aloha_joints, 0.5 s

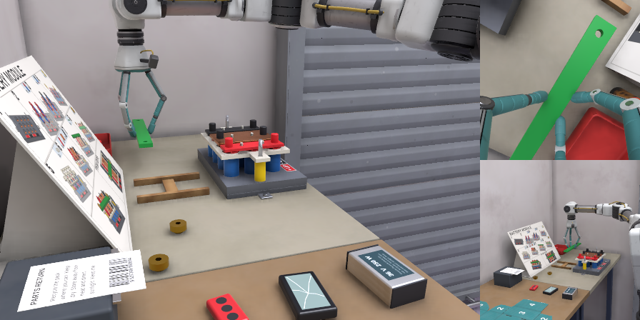R joints 114 63 -108 68 97 -90 6, 622 -613 76, 0 -1 -100, 100 -3 0, 36, tips 0 -26 200, 20 13 199, -20 12 199. Torso joints 252. Base. Camera 709 389 320, -31 -90 -31, -94 33 -1
[1.992, 1.095, -1.889, 1.183, 1.701, -1.564, 0.097, 0.20, 0.000, -0.026, 0.200, 0.020, 0.013, 0.199, -0.020, 0.012, 0.199, 0.252, 0.000, 0.000, 0.000]

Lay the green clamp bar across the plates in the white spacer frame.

[2.106, 1.321, -1.832, 1.707, 1.678, -1.694, 0.410, 0.12, 0.000, -0.017, 0.197, 0.018, 0.005, 0.198, -0.017, 0.005, 0.198, 0.253, 0.000, 0.000, 0.000]
